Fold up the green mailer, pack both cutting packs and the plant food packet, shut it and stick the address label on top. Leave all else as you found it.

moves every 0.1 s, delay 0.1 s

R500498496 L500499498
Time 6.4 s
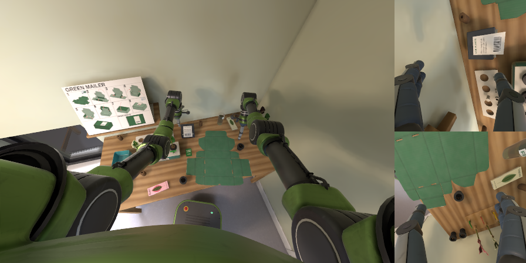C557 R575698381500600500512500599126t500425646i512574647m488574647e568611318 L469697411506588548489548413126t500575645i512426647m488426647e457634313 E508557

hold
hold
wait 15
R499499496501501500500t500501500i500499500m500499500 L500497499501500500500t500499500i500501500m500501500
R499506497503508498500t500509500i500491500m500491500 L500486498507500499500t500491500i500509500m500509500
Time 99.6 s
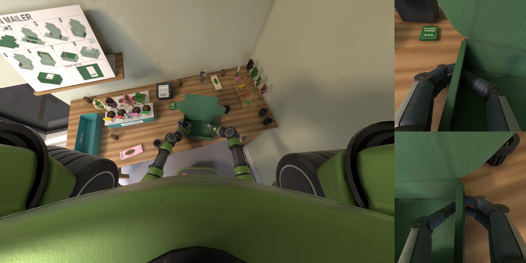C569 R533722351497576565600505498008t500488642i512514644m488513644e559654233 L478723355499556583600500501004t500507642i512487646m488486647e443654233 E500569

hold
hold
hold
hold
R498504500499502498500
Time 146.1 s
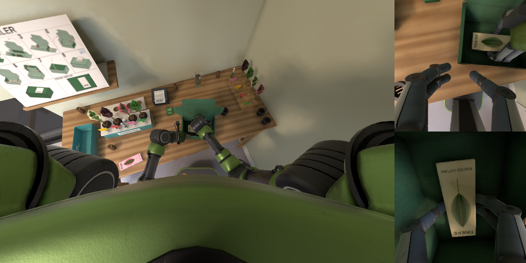C569 R504725342500600500501500400049t500467645i512533647m488534647e553655255 L477699318500594534600500501034t500526645i512475647m488475646e439649215 E500569

Rt500499500i500501500m500501500 L463472518507500500500
Rt500498500i500502500m500502500 L454465523508500500500
R500497499t500497500i500504500m500504500 L449460526510500500500
R500493499t500496500i500504500m500504500 L447458528510500501500
R500483499t500490500i500509500m500509500 L446459528510500501500
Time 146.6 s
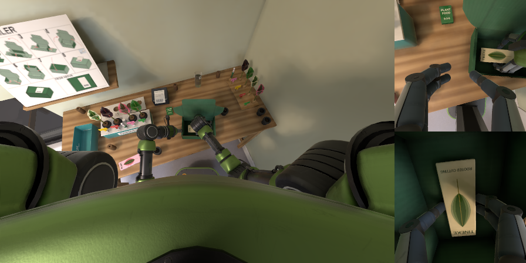C569 R504724343500600500501500400054t500464645i512536647m488536647e553655255 L462688326500591542600499501034t500526645i512475647m488475646e449650217 E500569

R501472499 L446458528510500501500
R501461499 L446458527510499501500
R501454499 L446458527510499501500
R500449499 L446459527511500501500
R497451498 L447460526511500501500
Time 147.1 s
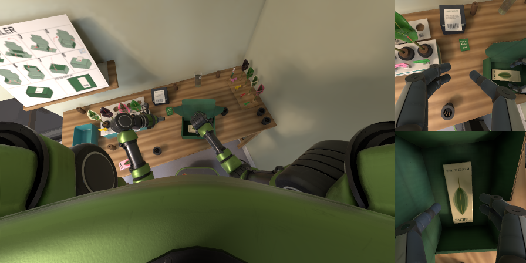C569 R504713342500600500501500400072t500455645i512544647m488544647e554655254 L440671337500583555600500501034t500526645i512475647m488475646e454654232 E500569

R484465494500503500500 L454465523509500501500
R468483489499506500500 L465472517
R453496484499508500500 L479483510
R444501482500509500500 L490492504501500500500
R440502480500510500500
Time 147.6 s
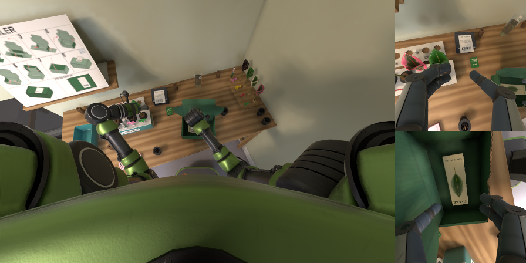C569 R496700340500600500496500400072t500454645i512544647m488544647e551655257 L422657347499577564600500501034t500526645i512475647m488475646e447656248 E500569

R439502479500510500500
R439502479500510500500
R441502480500510500500
R449502483500509500500
R461501487500507501500
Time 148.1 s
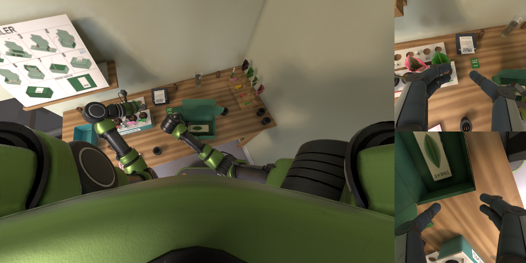C569 R471701332501600500482500402072t500454645i512544647m488544647e537652263 L421657347500577564600500501034t500526645i512475647m488475646e446656249 E500569

R477500491
hold
hold
hold
hold
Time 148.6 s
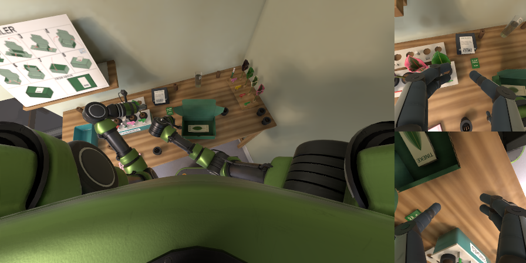C569 R460702328500600500476500403072t500454645i512544647m488544647e530650265 L421657347500577564600500501034t500526645i512475647m488475646e447656249 E500569

hold
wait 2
L502499499
L503498499
hold
L502499499
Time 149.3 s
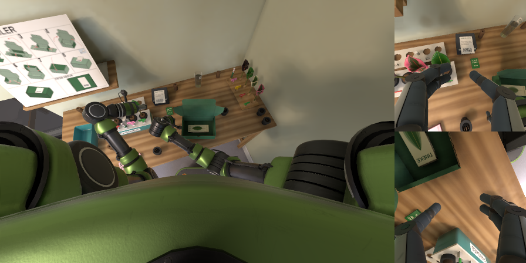C569 R460702328500600500476500403072t500454645i512544647m488544647e530650265 L421657347500577564600500501034t500526645i512475647m488475646e447656249 E500569

hold
hold
B500500503
B500500511
B500500523
R500499499 B500500536
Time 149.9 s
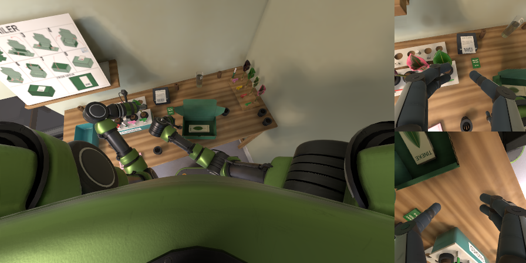C569 R460702328500600500476500403072t500454645i512544647m488544647e530650265 L421657347500577564600500501034t500526645i512475647m488475646e447656249 E500569

B500500548
B500500558
B500500566
B500500573
B500500578
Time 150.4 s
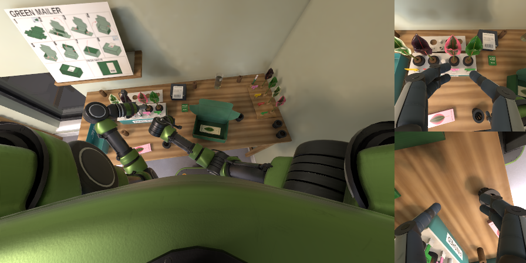C569 R460702328500600500476500403072t500454645i512544647m488544647e530649265 L422657347500577564600500501034t500526645i512475647m488475646e447656250 E500569

B500500581
B500500581
B500500580
B500500576
B500500571
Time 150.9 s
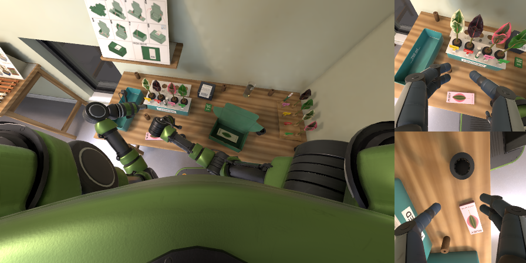C569 R460702328500600500476500403072t500454645i512544647m488544647e531649265 L422657347500577564600500500034t500526645i512475647m488475646e447656250 E500569

B500500563
B500500554
B500500544
B500500532
B500500519
